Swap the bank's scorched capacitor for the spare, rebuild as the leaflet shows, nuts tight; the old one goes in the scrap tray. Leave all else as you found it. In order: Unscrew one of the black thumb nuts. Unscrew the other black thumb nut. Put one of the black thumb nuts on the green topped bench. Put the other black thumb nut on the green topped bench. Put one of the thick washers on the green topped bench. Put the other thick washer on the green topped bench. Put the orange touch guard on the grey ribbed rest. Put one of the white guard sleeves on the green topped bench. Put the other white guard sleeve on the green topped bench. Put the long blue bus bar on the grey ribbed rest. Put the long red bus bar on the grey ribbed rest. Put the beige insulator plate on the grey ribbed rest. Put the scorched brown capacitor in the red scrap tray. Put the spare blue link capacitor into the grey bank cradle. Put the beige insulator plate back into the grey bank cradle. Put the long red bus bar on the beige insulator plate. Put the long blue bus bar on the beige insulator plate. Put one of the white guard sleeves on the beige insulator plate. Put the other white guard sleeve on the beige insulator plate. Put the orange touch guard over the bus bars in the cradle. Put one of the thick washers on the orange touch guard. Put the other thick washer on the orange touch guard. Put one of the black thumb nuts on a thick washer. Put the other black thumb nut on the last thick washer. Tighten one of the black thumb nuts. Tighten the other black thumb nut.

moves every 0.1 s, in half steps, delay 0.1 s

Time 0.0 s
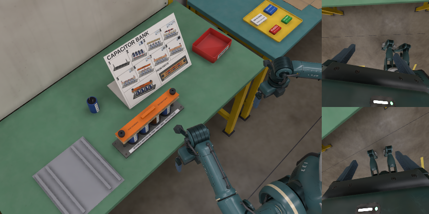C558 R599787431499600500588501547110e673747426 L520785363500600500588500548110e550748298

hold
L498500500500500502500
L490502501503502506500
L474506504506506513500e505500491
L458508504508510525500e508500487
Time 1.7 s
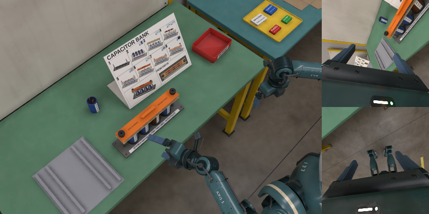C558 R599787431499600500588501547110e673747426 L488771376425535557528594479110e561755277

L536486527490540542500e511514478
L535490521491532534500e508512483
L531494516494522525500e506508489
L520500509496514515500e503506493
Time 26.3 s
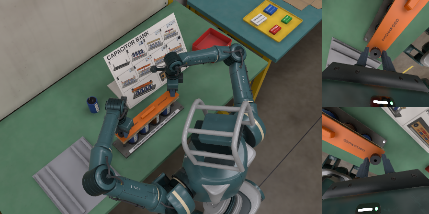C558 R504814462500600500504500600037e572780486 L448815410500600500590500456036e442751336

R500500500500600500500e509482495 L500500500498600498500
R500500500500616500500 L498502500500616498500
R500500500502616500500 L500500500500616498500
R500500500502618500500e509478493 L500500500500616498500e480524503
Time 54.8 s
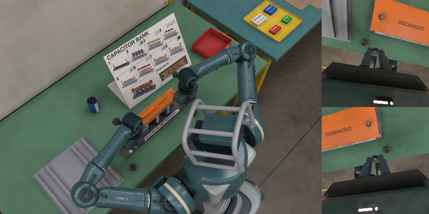C558 R519825444500600501571500570023e582777486 L466824393499600500571500570022e424779332

R505588493e496530511 L507590493
R502578498 L502578500
R500564498 L500564500e495522505
R500542500 L500544500
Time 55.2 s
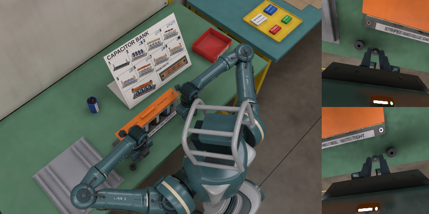C558 R520843443500600500571500570023e580784488 L468843392500600499571500570022e421787334

R500524500 L500524500
L500510500
hold
R500504500
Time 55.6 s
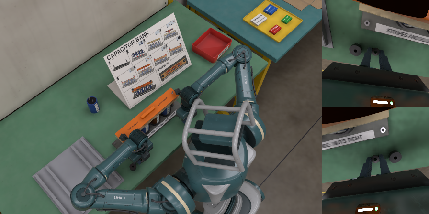C558 R520847443500600500571500570023e580785488 L468847392500600500571500570022e421788333

hold
R500500500500500500500 L500500500500500500500
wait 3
R500500500500500500511 L500500500500500500511
hold
hold
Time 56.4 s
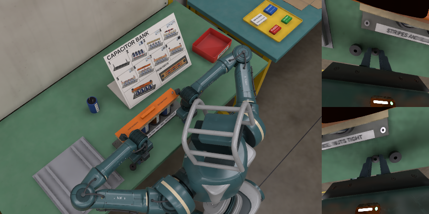C558 R520847443500600500571500570023e580785488 L468847392500600500571500570028e421788333

hold
hold
hold
hold
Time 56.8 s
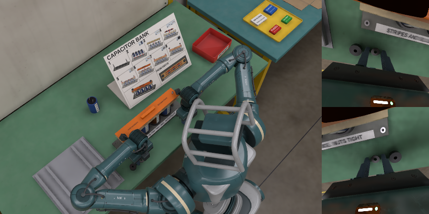C558 R520847443499600500571500570034e580785488 L468847392500600500571500570033e421788333

R500488500 L500486500
R500470500 L500466500500500500503
R500444502 L500438500
R498422502 L499416504500500500520
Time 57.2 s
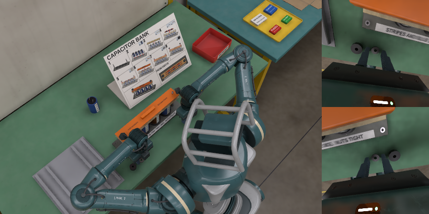C558 R520842443500600500571500570034e581783487 L468842392500600500571499570036e422785333

R500410500e508458485 L503406522e515452518
R500408500e506456483 L509404545498500500526e521444543
R500408502e504462483 L516406579e528442577
R501410506500500498500e504468485 L522410606500500500527e537446600
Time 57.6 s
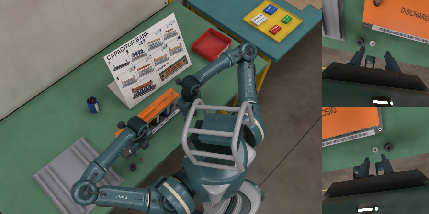C558 R520822443499600500571500570034e583774484 L469821399500600500571500570067e426774342

R512426525e519482489 L524434620e545458609
R523448547e538502496 L524464622500500500512e549474608
R535472572e555522504 L523486612e547488596
R542490589e564536507 L518498596e542496581
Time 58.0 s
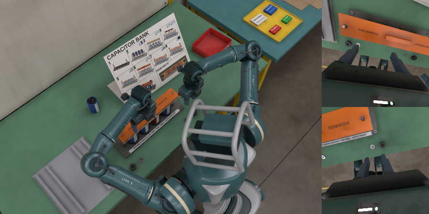C558 R524808450500600500571500570034e590774483 L474808424501600499571500570092e436767365

R536500576e551532504 L512510565
R524502549 L505520532
R511502523 L500518510
R503500510 L499510504
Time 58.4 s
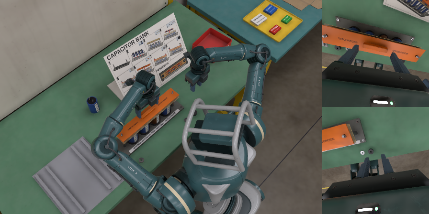C558 R530807464500600500571500570034e598779484 L476810436500600499571500570092e440768372

hold
R500500500 L500502500
hold
hold
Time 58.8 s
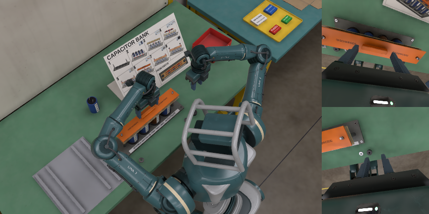C558 R531807465500600500571500570034e599779484 L476811436500600500571500570092e440768372

L502514500
L504526499
L504528497
L502522500
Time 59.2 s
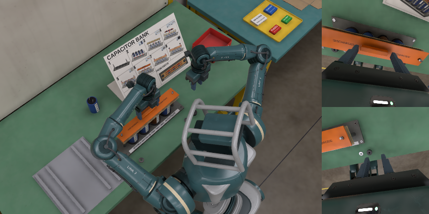C558 R531807465500600500571500570034e599779484 L477815436500600500571500570092e439770372

L500512500
hold
hold
L500500500500500500460
L500500500500500500460
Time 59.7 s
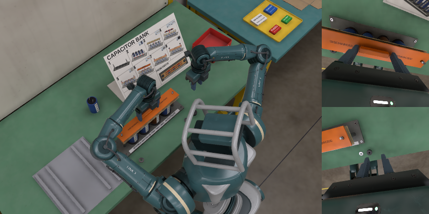C558 R531807465500600500571500570034e599779484 L477817436500600500571500570091e438771372

L500500500500500500460
L500500500500500500460
L502500502500500500490
L502500502500500500490
L502500502500500500490
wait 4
L502480502
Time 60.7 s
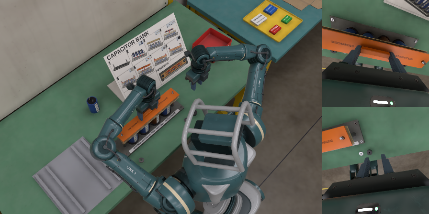C558 R531807465500600500571500570034e598779484 L476817436500600500571500570079e438771372

L502462502
L500452498
L491450493
L466468477
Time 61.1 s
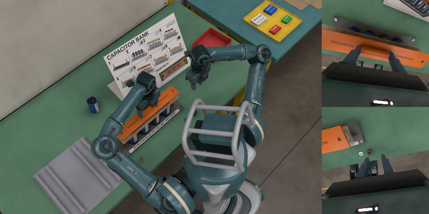C558 R531807465500600500571500570034e599779484 L476809436500600500571500570079e440767371

L441488458e467502444
L418498441e457510426
L407498431e455518416
L402500428e459524413
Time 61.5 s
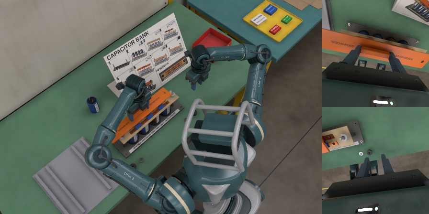C558 R531807465500600500571500570034e599779484 L462806425500600500571499570079e431770356

L402500428e469520412
L402500428e480508410
L402498428e487512415
L404498427e489520425
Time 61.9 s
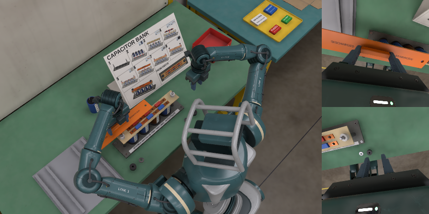C558 R531807465500600500571500570034e599779484 L440806409500600501571499570079e426773336

L403498430498500500500e497512428
L403498430e502510431
L403502430e499522441
L402516428e496534448
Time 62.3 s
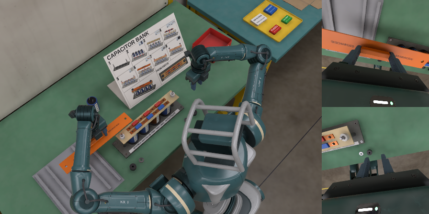C558 R531807465500600500571500570034e599779484 L419806393500600500572499570079e426777321

L404536429e499536450
L409564435
L420584441500500500500
L443594460
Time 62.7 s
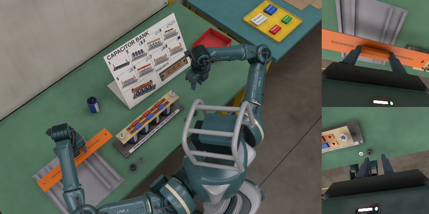C558 R531807465500600500571500570034e599779484 L399817378500600500572500570079e425787311

L470592478
L489584494
L498572498
L500548500
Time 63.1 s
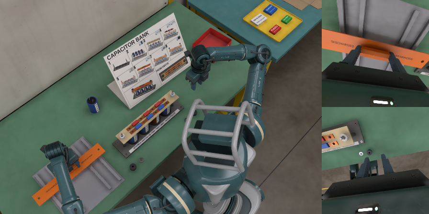C558 R531807465500600500571500570034e598779484 L393837373500600500572500570079e425794307

L500526500
L502510502
L502504502
L500504500
